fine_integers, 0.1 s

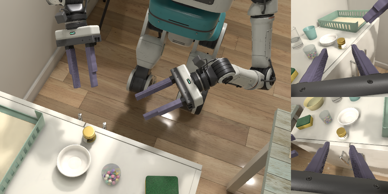R 561 -180 129, 64 41 -65, 14 -89 -43, 51. L 560 9 114, 62 -73 -29, -77 -64 -4, 62. Camera 1026 124 956, -51 -12 -85, -34 94 7
56137,-17988,12875,-24970,320,-9629,5092,55970,872,11392,19824,-9626,14970,6213

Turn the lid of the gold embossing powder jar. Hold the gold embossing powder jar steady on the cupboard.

59666,-15279,12643,-26968,3218,-8266,5092,58010,-2580,8878,20106,-9005,15263,6213
